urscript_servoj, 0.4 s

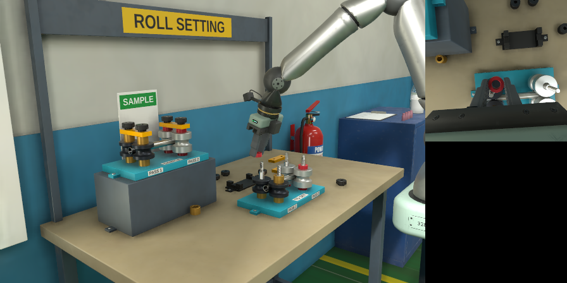R joints 72 16 8 115 -17 34 38, 223 -465 1007, 0 -31 -95, -100 -1 0, 29. Torso joints 519. Base. Camera 1135 193 1272, -72 -66 -20, -67 74 -3
servoj([1.2542, 0.2719, 0.1337, 2.0109, -0.3020, 0.5920, 0.6634])
rq_move(188)
set_torso([0.519])
set_base([0.000, 0.000, 0.0000])

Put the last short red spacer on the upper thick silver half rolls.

servoj([1.4423, 0.1424, 0.0966, 2.1625, -0.1626, 0.5364, 0.3449])
rq_move(252)
